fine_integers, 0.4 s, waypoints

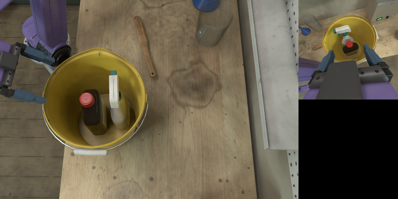R 114 -257 348, 74 -6 -67, -8 -100 0, 94. Camera 370 -527 1001, 0 32 -95, 100 1 1
11354,-25696,34821,28359,-1059,12660,9400

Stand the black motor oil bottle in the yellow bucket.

done
